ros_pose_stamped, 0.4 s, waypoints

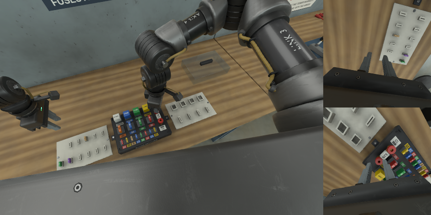R 394 -36 98, 0 0 -100, -94 35 0, 32. L 375 380 116, 0 0 -100, -98 -19 0, 32. Base. Camera 115 -9 602, 47 -8 -88, -16 -99 0
right_pose: {position: {x: 0.3942, y: -0.0360, z: 0.0980}, orientation: {x: -0.571, y: 0.821, z: 0.000, w: 0.000}}
right_gripper: {position: 0.0318}
left_pose: {position: {x: 0.3748, y: 0.3798, z: 0.1157}, orientation: {x: 0.771, y: -0.637, z: 0.000, w: 0.001}}
left_gripper: {position: 0.0318}
base: {forward: 0.0000, left: 0.0000, turn_left: 0.000}

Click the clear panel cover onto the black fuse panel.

right_pose: {position: {x: 0.4502, y: -0.1028, z: 0.1236}, orientation: {x: -0.619, y: 0.785, z: 0.001, w: -0.002}}
left_pose: {position: {x: 0.3747, y: 0.3791, z: 0.1161}, orientation: {x: 0.771, y: -0.636, z: -0.001, w: 0.000}}
base: {forward: 0.0002, left: 0.0000, turn_left: 0.000}
